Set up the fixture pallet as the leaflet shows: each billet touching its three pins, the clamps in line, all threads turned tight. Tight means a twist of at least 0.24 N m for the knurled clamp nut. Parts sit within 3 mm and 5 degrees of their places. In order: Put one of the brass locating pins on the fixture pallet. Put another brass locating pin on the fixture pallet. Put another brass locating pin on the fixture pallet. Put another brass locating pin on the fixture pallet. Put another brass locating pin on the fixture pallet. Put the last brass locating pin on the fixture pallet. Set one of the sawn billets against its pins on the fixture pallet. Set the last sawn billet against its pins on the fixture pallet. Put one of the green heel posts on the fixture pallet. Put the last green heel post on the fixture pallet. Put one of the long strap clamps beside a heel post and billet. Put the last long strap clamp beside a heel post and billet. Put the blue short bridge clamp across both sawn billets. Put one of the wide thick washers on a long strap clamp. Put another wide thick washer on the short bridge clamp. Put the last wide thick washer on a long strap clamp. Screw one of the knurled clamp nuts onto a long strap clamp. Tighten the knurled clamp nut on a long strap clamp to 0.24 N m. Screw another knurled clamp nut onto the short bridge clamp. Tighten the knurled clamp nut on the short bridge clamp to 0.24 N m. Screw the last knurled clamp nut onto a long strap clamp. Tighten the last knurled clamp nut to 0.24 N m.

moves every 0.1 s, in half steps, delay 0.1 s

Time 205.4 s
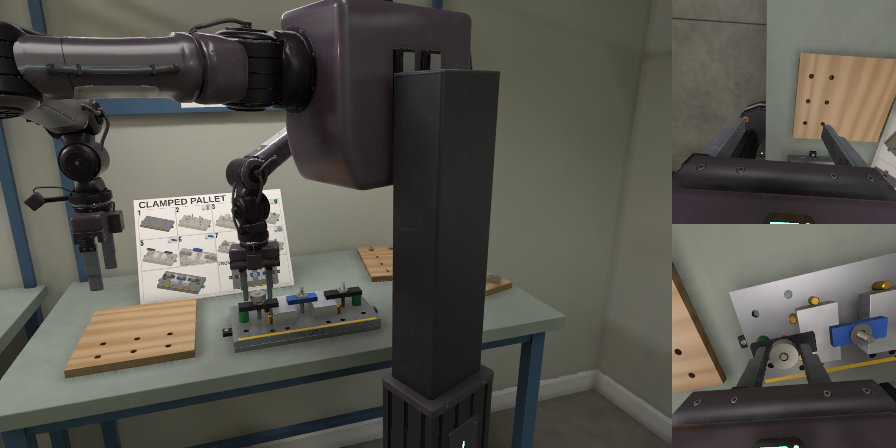C516 R455615490500600500594500535044e503507531 L393581442500600500475500597102e410493374

R502500500500392500500e497500497
R502498500500390500500e497498497
R502498500500390500500e500504498
R504498499500392500500e500506498
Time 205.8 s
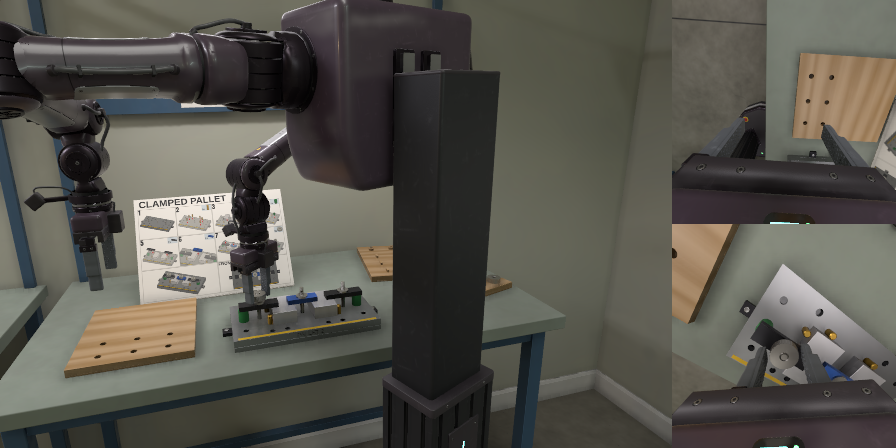C516 R455615490500600500537500593044e503507531 L393581442500600500475500597102e410493374

R504498501500392500500e500500500
R504498501500392500500e498496498
R502500502500390500500e500500498
R502500500500390500500e502504500
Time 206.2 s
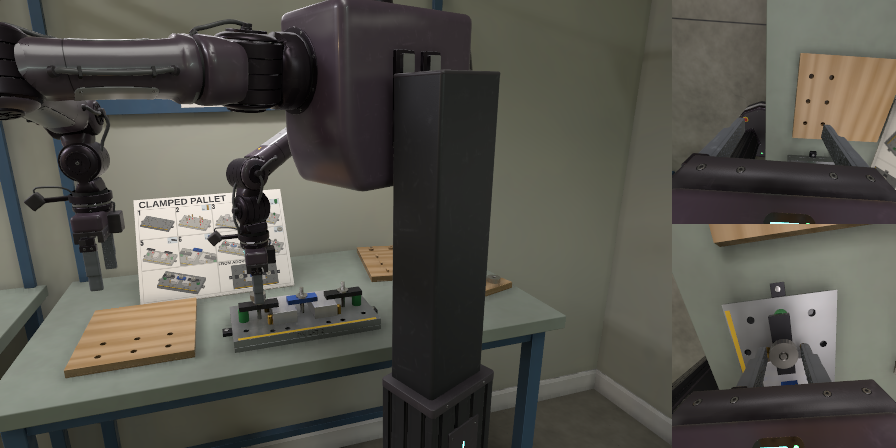C516 R455615490500600500456500590044e503507531 L393581442500600500475500597102e411493374

R502498500500392500500e497500497
R504498499500392500500e495498495
R504498499500390500500e500502498
R504498499500390500500
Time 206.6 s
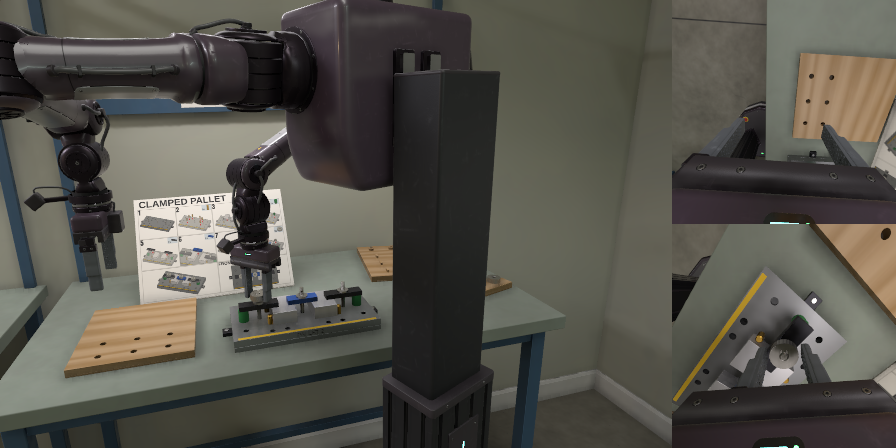C516 R455615490500600500404500528044e503507531 L393581442500600500475500597102e410493374

R502498500500392500500
R502498498500392500500
R504500499500398500500e484474485
R504498499500436498500
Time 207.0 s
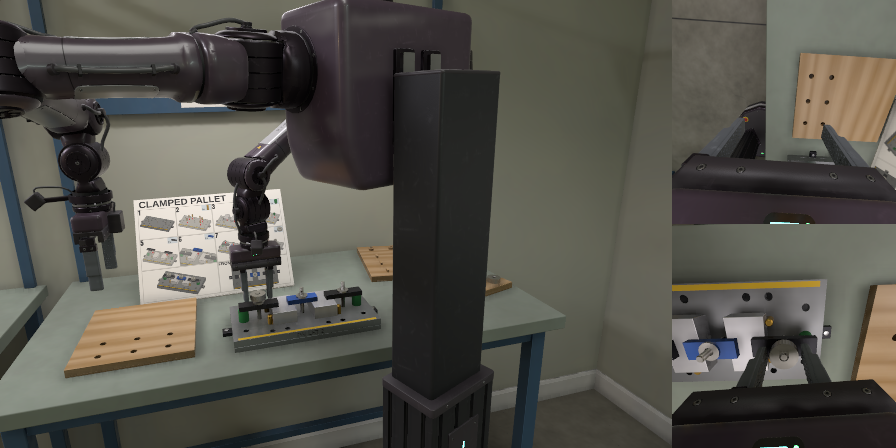C516 R455615490500600500413500450044e499500529 L393582442500600500475500597102e410493374

hold
hold
R502500502500500502460
R502500502500500502460
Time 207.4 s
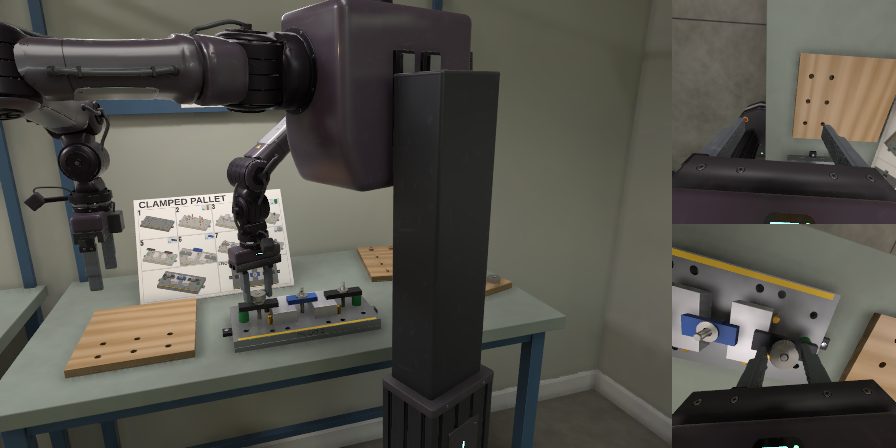C516 R455615490500600500419500442044e499499528 L393581442500600500475500597102e410493374

R504498499500502500460
hold
R502498500500500500464
hold
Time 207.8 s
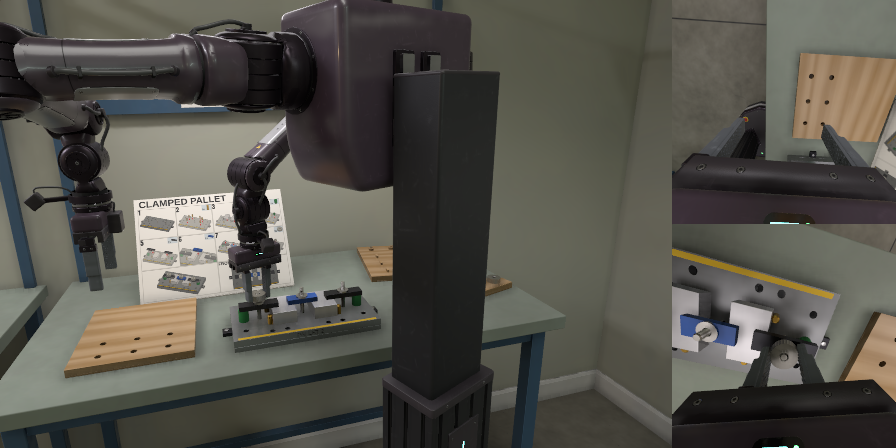C516 R455615490500600500419500442034e499499528 L393581442500600500475500597102e411493374

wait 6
R504498501
hold
hold
R504498501500546500500
R504498501500592500500
R504498501500608500500
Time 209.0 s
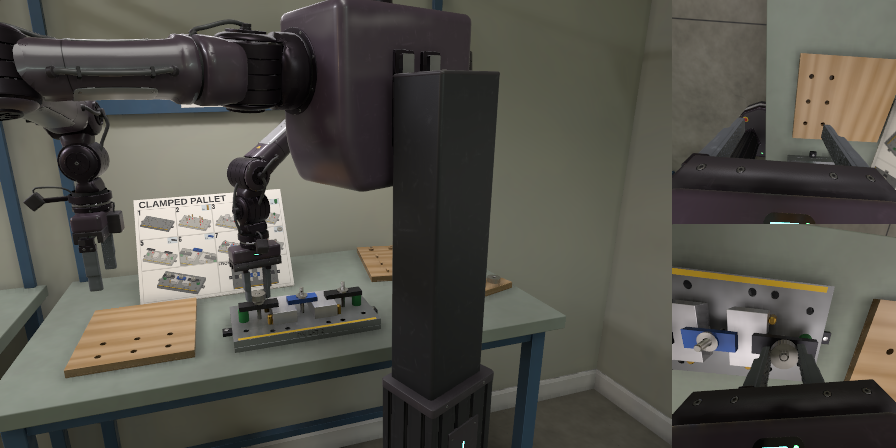C516 R455615490500600500404500473034e501503530 L393581442500600500475500597102e411493374

R504498501500608500500
R504498501500608500500
R504498501500610500500
R504498501500610500500
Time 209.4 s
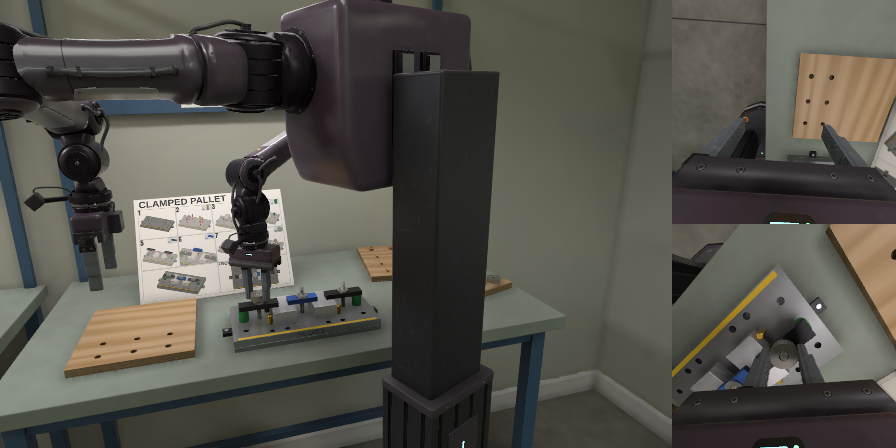C516 R455615490500600500415500553034e505511532 L393581442500600500475500597102e411493374

R504498501500608500500
R504498501500608500500
R504498501500608500500
R504498501500610500500
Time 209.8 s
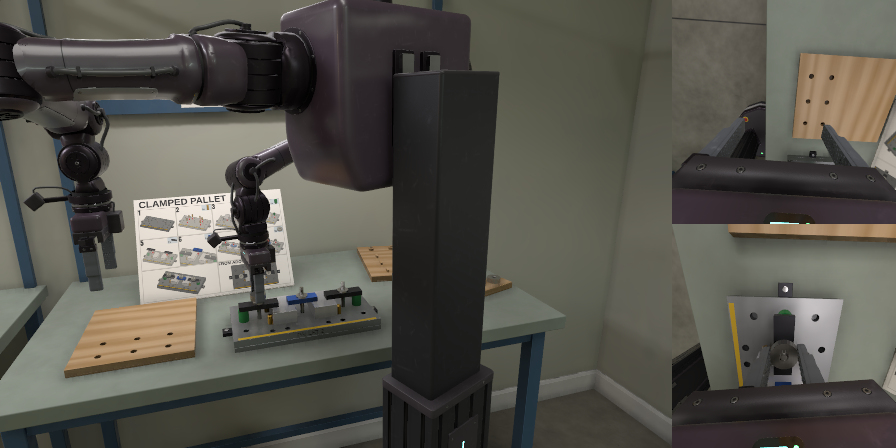C516 R455615490500600500482500598034e509519533 L393581442500600500475500597102e411493374

R504498501500610500500e505514497
R504498501500608500500e497498497
R504498501500608500500e495496497
R504498501500608500500e495496497
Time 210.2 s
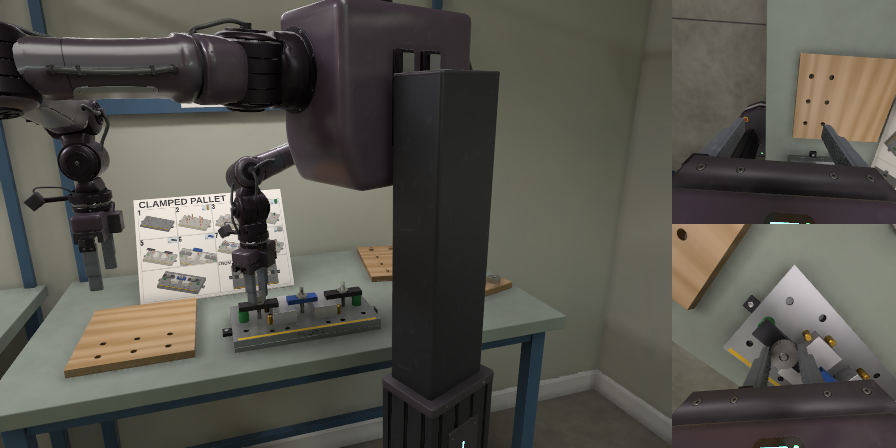C516 R455615490500600500560500580034e510521533 L393581442500600500475500597102e410493374

R504498501502608500500e495496497
R504498501502610500500e497502497
R504498501500610500500e497500497
R504498501500608500500e497500497
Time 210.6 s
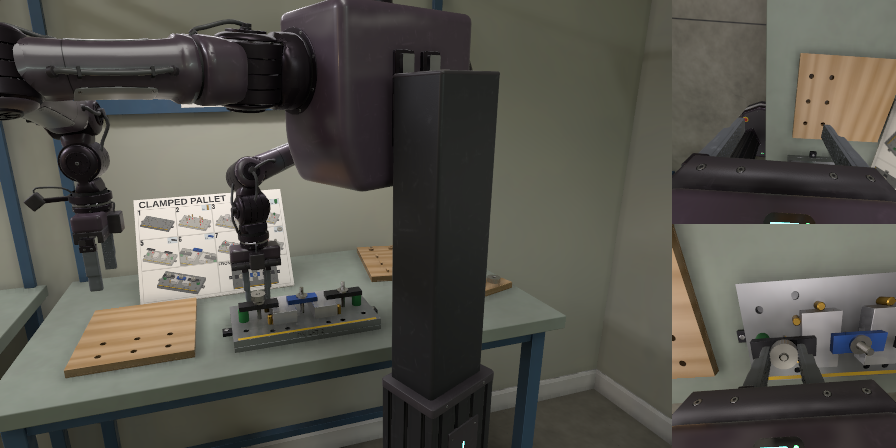C516 R455615490500600500600500509034e510521533 L393581442500600500475500597102e410493374

R504498501500608500500e497500497
R504498501500610500500e495500495
R504498501500610500500e495498495
R504498501500608500500e495498497
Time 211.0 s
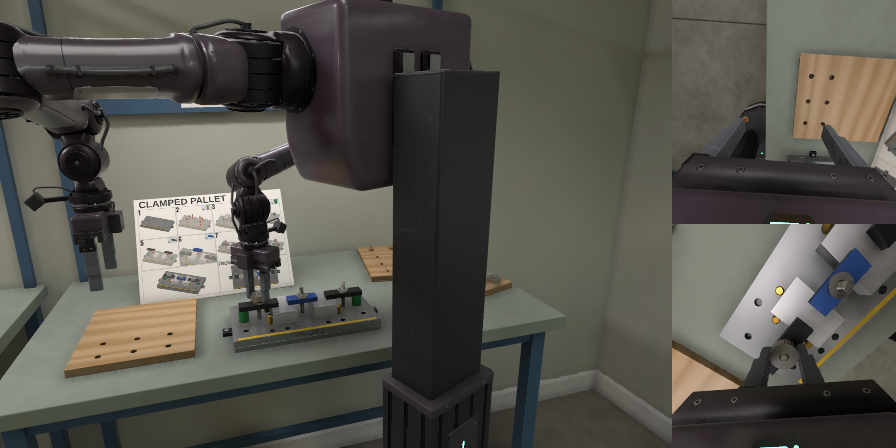C516 R455615490500600500573500432034e510521533 L393581442500600500475500597102e410493374

R504498501500608500500e495498497
R504498501500608500500e497502497
R504498501500610500500e497498497
R504498501500610500500
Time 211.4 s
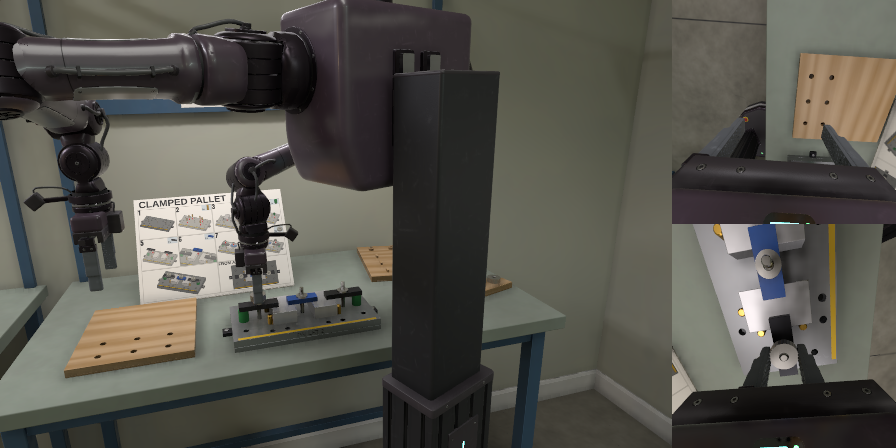C516 R455615490500600500499500400034e510521533 L393581442500600500475500597102e410493374

R504498501500600500510e505518495
R504498501500562500500
R504498501500522500500
hold
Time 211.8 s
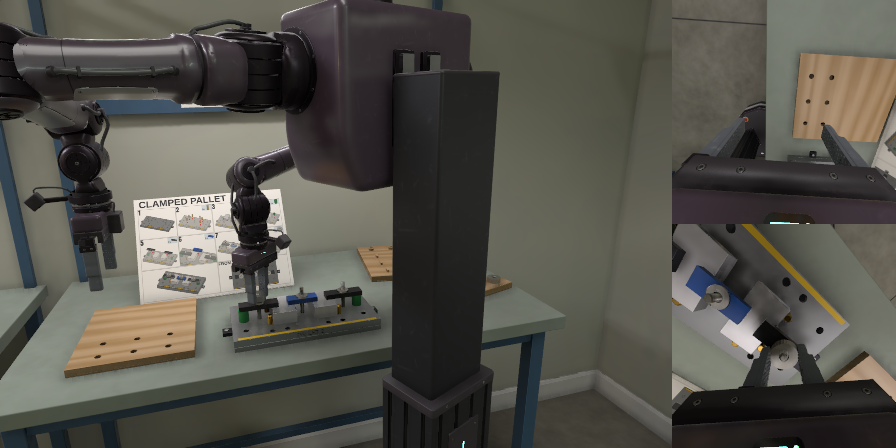C516 R455615490500600500452500412034e511524532 L393581442500600500475500597102e410493374

hold
hold
R502498498500492500500
R502498498500454500500
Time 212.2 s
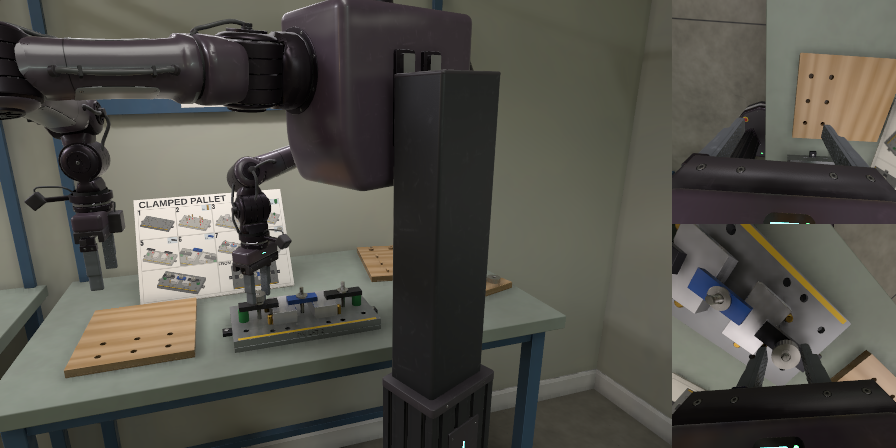C516 R455615490500600500454500411044e511524532 L393581442500600500475500597102e410493374

R502498500500412500500
R502498500500394500500e482466500
R504498499500392500500
R504498499500392500500
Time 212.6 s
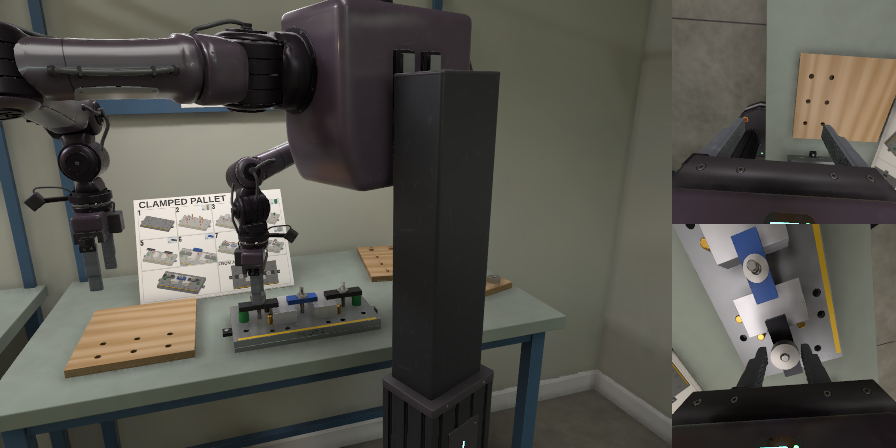C516 R455615490500600500526500403044e508518533 L393581442500600500475500597102e411493374

R504500499500390500500e480462494
R502498500500390500500
R502498500500392500500
R504498499500392500500
